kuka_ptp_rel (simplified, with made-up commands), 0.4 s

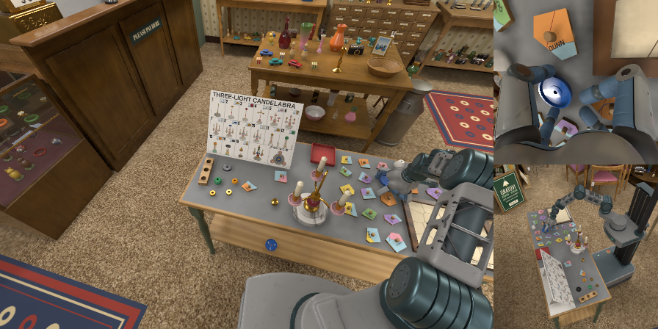R joints 68 -41 59 79 -5 25 -147, 621 -369 4, 31 -7 -95, -52 82 -22, 62, tips 0 -60 157, 21 0 125, 0 21 124, -61 0 158. Torso joints 581. Base. Head 8 50. Camera 16 174 789, 64 9 -77, 14 -99 0

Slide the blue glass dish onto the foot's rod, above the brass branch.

GRIP(43.2)
SET_thumb({thumb_x 0.0, thumb_y 6.1, thumb_z 0.1})
SET_ring({ring_x 4.2, ring_y 0.0, ring_z 0.1})
